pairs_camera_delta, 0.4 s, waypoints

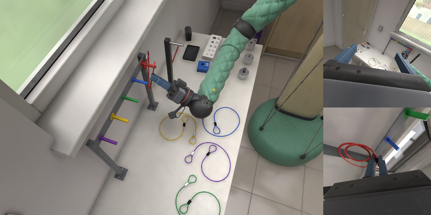R -27 -109 787, -84 -51 -16, -5 37 -93, 10. L 582 151 375, -98 20 7, -16 -90 40, 110. Camera 935, -9 -51 -86

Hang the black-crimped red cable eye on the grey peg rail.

R: position x=-25 y=-6 z=+6 rotation rx=-0.5 ry=-1.1 rz=+6.0 grip=-10 | L: position x=+0 y=+0 z=+0 rotation rx=+0.0 ry=-0.1 rz=+0.1
